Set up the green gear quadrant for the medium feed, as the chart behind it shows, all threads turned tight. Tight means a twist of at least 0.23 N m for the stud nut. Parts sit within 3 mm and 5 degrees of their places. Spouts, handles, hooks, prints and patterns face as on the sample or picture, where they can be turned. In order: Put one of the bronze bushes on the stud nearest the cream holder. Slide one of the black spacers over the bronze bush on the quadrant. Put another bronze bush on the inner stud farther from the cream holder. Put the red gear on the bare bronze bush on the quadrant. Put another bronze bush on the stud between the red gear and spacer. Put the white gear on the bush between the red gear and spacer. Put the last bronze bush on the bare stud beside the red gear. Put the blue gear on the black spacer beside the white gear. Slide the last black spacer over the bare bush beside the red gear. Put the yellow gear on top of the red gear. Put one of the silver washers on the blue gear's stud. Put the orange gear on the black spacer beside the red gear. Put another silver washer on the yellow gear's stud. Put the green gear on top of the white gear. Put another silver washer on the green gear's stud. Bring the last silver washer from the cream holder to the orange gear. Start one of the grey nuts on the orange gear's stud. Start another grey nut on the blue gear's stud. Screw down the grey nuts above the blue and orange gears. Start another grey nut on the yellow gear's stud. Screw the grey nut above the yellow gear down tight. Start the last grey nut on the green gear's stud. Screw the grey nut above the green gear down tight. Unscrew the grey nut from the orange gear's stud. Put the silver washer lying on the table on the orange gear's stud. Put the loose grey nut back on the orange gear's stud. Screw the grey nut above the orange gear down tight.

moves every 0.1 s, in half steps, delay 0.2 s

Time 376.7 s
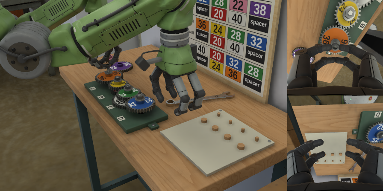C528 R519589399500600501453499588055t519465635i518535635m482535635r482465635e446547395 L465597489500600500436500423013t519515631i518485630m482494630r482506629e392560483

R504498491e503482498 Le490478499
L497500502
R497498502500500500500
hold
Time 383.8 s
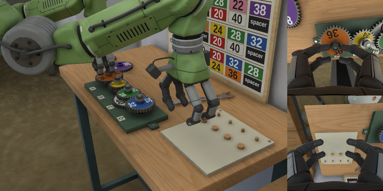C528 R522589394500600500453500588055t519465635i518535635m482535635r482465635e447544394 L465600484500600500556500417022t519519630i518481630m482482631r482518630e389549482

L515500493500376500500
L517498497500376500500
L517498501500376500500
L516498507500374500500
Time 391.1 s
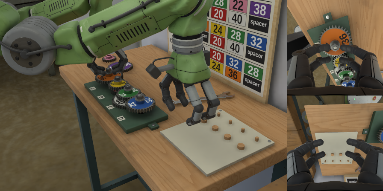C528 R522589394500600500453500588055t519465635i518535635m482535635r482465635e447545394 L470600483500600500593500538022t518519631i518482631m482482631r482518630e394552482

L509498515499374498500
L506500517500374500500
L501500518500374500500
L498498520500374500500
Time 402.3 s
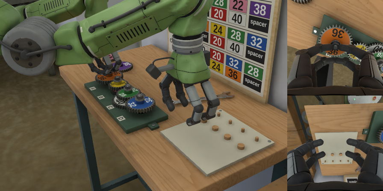C528 R522589394500600500453500588055t519465635i518535635m482535635r482465635e447545394 L465601484500600500561500421012t518514631i518486631m482494627r482506628e388549482

L495500519500620500500
L499498517500602500500
L501498513500580500500
L500500507500546500500
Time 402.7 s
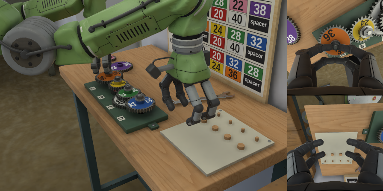C528 R522589394500600500453500588055t519465635i518535635m482535635r482465635e448545394 L464601487500600500484500401012t518515631i518486631m482494627r482506628e387546482

hold
hold
hold
L497498499500496500500t500497498i500506497m500502499r500498499
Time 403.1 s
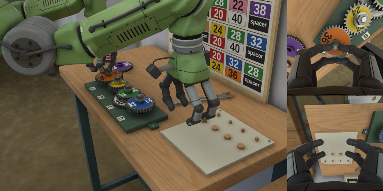C528 R522589394500600500453500588055t519465635i518535635m482535635r482465635e447545394 L464601488500600500464500407012t518514631i518486631m482494627r482506628e387545482

L497498499500490500500t500501500i500501500m500501500r500499500
L498500497500476500500i500499500m500499500r500501500
L498500492500458500500t500502500i500498500m500498500r500502500
L497500488500424500500t500502500i500497500m500498500r500503500
L498498485499394498500t500503500i500497500m500497500r500503500
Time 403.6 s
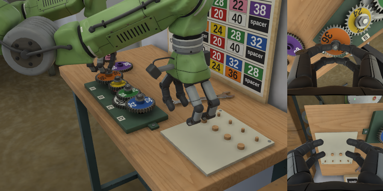C528 R522589394500600500453500588055t519465635i518535635m482535635r482465635e447545394 L464601488500600500475500403015t518516631i518485631m482493628r482507628e387546482

L501498483499376498500t500504499i500495499m500492501r500508501
L506498483500374500500t500502500m500491502r500508502
L510500485500374500500t500500499i500499500r500507502
L513500487500374500500i500501500r500504501
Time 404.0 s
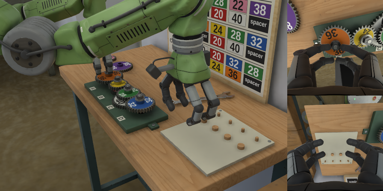C528 R522589394500600500453500588055t519465635i518535635m482535635r482465635e447545394 L464601485500600500548500412022t518520631i518481631m482488628r482512629e388549482

L515500493500374500500m500498501
L517498497499374498500t500499500r500502500
L516498500499374498500m500499501
L516498504500374500500
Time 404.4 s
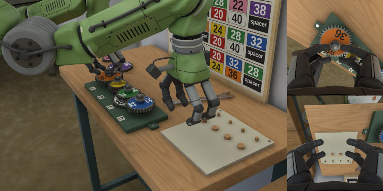C528 R523589394500600500453500588055t519465635i518535635m482535635r482465635e447545394 L468601482500600500598500482022t518519630i518481631m482483630r482517630e392552482

L514498508500372500500
L513498513500374500500
L509500515499374498500
L506500517499374498500
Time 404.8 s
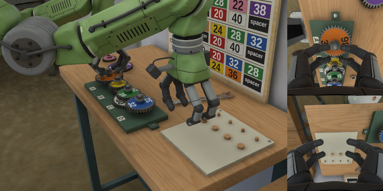C528 R523589394500600500453500588055t519465635i518535635m482535635r482465635e447545394 L471601483500600500576500565021t518518630i518481631m482482631r482519630e396553482

L501498518500374500500
L498498520500374500500
L493500520500374500500
L490500518500374500500
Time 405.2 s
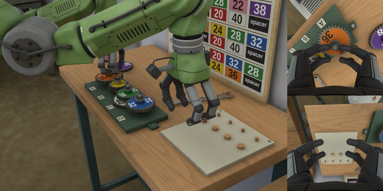C528 R523589394500600500453500588055t519465635i518535635m482535635r482465635e447545394 L473601487500600500497500600021t518518630i518481631m482482631r482519630e398555483

L486498515500374500500
L482498513500374500500
L481500507499374498500
L480500505499376498500
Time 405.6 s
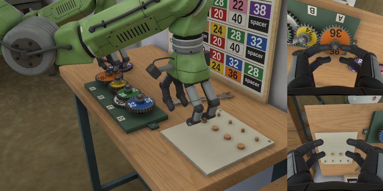C528 R523589394500600500453500588055t519465635i518535635m482535635r482465635e447545394 L471601490500600500420500560021t518518630i518481631m482482631r482519630e396557483

L480500502500390500500
L484498500500410500500
L492498498500446500500
hold
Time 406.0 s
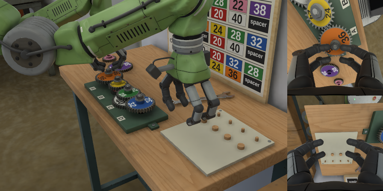C528 R522589394500600500453500588055t519465635i518535635m482535635r482465635e447545394 L467601491500600500401500483021t518518630i518481631m482482631r482519630e393559483

hold
hold
L497500499500502500500t500495500i500505500m500505500r500496500
hold
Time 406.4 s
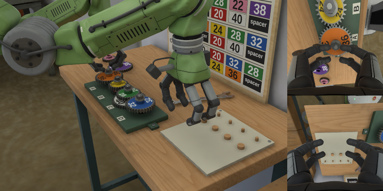C528 R523589394500600500453500588055t519465635i518535635m482535635r482465635e447545394 L467601491500600500405500467021t518518630i518481631m482482631r482519630e393559483

L498500501500504500500i500505500m500505500r500496500
L498498501500506500500t500502500i500505500m500505500r500496500
L499498503500510500500i500500499r500496501
L501500502500518500500r500496501
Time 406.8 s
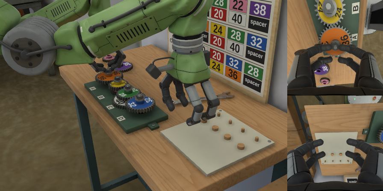C528 R522589394500600500453500588055t519465635i518535635m482535635r482465635e447545394 L467601491500600500405500470014t518515631i518485631m482487631r482514630e393559483

L503500501500538500500t500493496i500510494m500508494r500492495
L505498501500562500500t500487492i500520488m500517488r500484488
L509498499500586500500t500483490i500525484m500521484r500480484
L512498497500606500500t500486492i500523485m500515490r500486490
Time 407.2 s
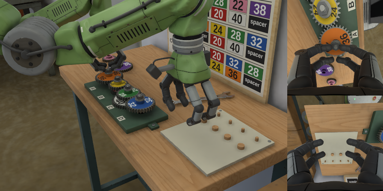C528 R523589394500600500453500588055t519465635i518535635m482535635r482465635e447545394 L468601491500600500400500495013t518515630i518486630m482495627r482507627e394559483

L513500495500616500500t500485492i500524485r500485491
L511500491500618500500t500487493i500522487m500513493r500487493
L509500488500618500500t500488493i500520488m500511494r500489494
L508500486500618500500t500490494i500518489m500510495r500491495
